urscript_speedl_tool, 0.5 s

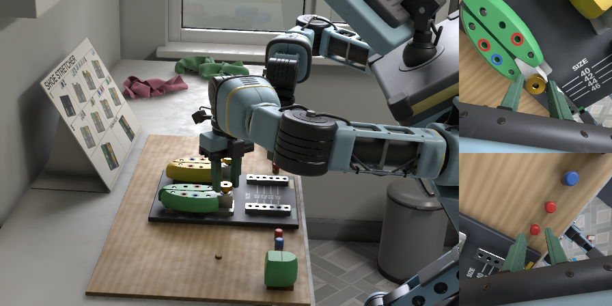R 142 695 1631, 0 100 0, 74 0 67, 30. L 14 667 1390, 0 100 0, 83 0 55, 36. Base. Camera 757, 1 39 92, 100 -3 0

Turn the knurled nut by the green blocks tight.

speedl(in_tool([0.000, 0.000, 0.000, 0.00, 0.00, 0.00]), a=5) # right
rq_move(184) # right
speedl(in_tool([0.000, 0.000, 0.001, -0.01, 0.00, -2.24]), a=5) # left
rq_move(171) # left
set_base([0.000, 0.000, 0.000])
